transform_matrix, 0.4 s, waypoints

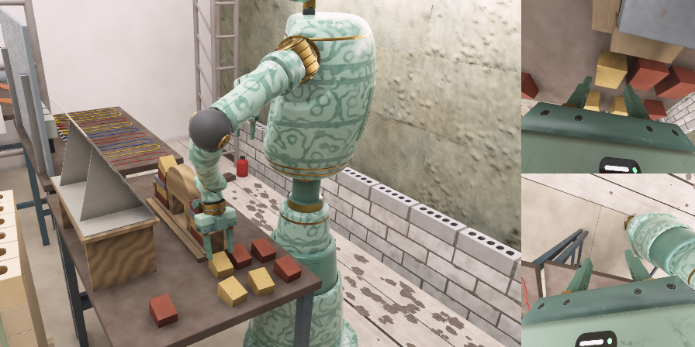R 296 -332 181, -1 0 -100, -96 27 1, 59. L 205 353 67, -17 18 -97, -74 -67 0, 57. Base. Camera -108 1388 800, 17 -90 -41, -98 -20 2
right matrix: -0.266 -0.964 -0.007 0.296 -0.964 0.266 0.005 -0.332 -0.002 0.008 -1.000 0.181; gripper: 0.059
left matrix: 0.650 -0.740 -0.173 0.205 -0.717 -0.673 0.184 0.353 -0.252 0.004 -0.968 0.067; gripper: 0.057
base: 0.000 0.000 0.000

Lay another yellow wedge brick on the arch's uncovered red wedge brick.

right matrix: -0.266 -0.964 -0.008 0.296 -0.964 0.266 0.004 -0.332 -0.002 0.009 -1.000 0.181
left matrix: 0.649 -0.740 -0.177 0.199 -0.715 -0.672 0.192 0.358 -0.261 0.002 -0.965 0.038
